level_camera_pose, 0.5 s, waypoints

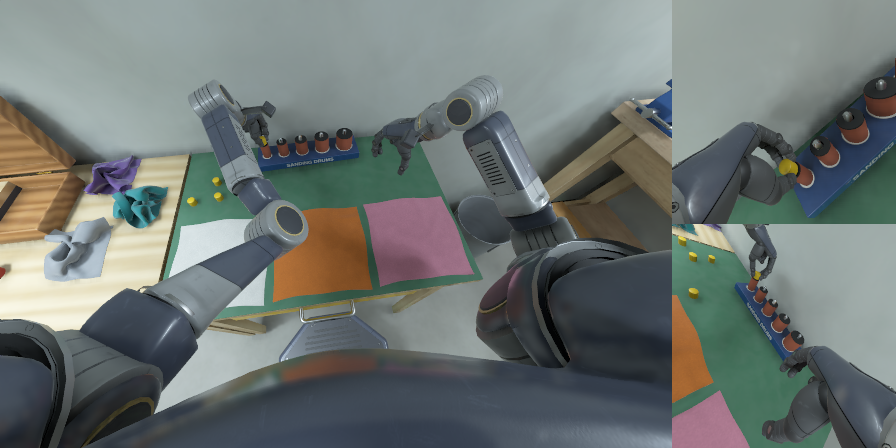R 139 432 432, -1 100 0, -61 0 79, 70, tips 15 4 125, 24 89 125, 6 89 125, -10 40 66, -22 39 59. L -234 481 567, 3 100 6, 1 6 -100, 10, tips 16 -34 124, 28 -59 125, 7 -60 124, -10 -43 56, -22 -41 51. Base. Head -8 61. Camera 1394, 0 87 49, 100 0 0
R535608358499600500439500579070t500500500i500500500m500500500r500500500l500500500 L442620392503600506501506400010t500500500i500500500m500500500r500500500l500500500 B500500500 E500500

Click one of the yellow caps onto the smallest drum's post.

R535608358500600500439500579070 L442620392503600505500505400000t506464481i492520491m498516491r500501500l501501501
